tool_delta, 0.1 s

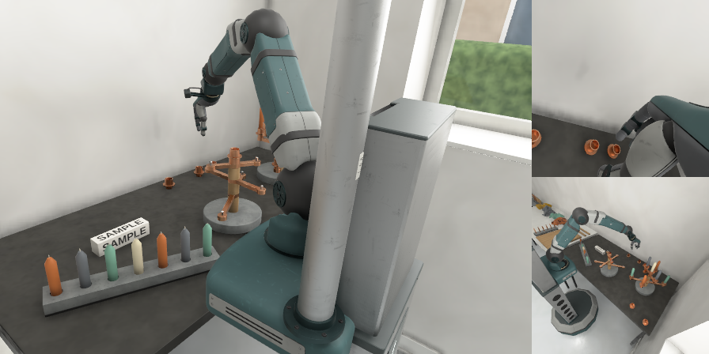R -200 367 1213, 0 100 -1, -41 1 91, 25, tips 15 19 124, 15 74 126, 7 44 74. Base. Camera 1342, 3 40 92, 100 -7 0

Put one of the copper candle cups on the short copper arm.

R494533548499500500499t500499500m500499500 B500500500
